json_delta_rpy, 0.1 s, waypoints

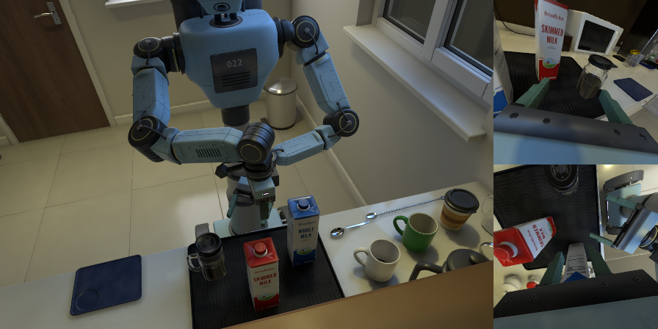R 511 -28 239, 0 1 -100, -100 -2 0, 46. L 431 -58 112, 83 -51 -21, -52 -86 5, 95. Camera 1083 -141 917, -73 11 -67, 21 97 -7

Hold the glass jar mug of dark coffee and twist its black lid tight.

{"right": {"position": {"x": -4.9, "y": -88.1, "z": -38.6}, "rotation": {"roll": 0.1, "pitch": 0.3, "yaw": 0.8}, "grip": 0.45}, "left": {"position": {"x": 2.5, "y": -48.1, "z": -8.9}, "rotation": {"roll": -0.7, "pitch": -2.7, "yaw": -11.3}, "grip": 0.96}}
